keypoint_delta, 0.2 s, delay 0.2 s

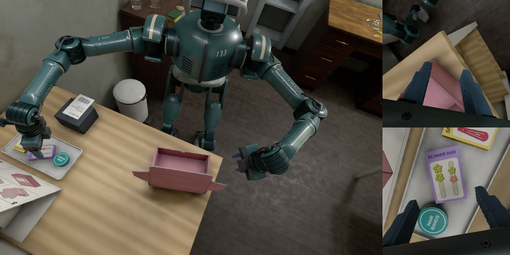R -485 754 318, -21 98 -6, -19 2 98, 78. L 253 682 255, -16 94 30, 28 34 -90, 40. Base. Camera 1632, 10 86 50, 99 -12 0

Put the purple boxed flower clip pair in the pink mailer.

R486501498498501504505499505 L526488469477486552435461509 B500500500
